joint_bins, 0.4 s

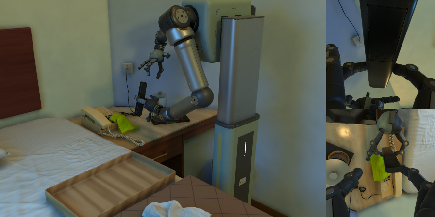R joints 88 21 -98 96 -61 12 66, 474 52 335, -16 40 -90, -15 89 43, 67, tips 0 -43 145, 23 102 129, 0 41 147, -23 103 129. L joints -28 -8 -7 91 2 37 -122, 475 144 210, 99 1 17, -8 92 38, 39, tips 0 28 128, 23 -83 143, 0 -28 131, -23 -77 145. Torso joints 864. Base. Camera -1055 1197 809, 74 -59 -34, -62 -78 -1

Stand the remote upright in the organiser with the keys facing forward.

128 128 128 129 128 128 128 137 128 128 128 128 128 128 128 128 128 128 128 128 140 129 109 104 146 159 121 48 128 128 128 128 128 128 128 128 128 128 128 128 128 128 128 128
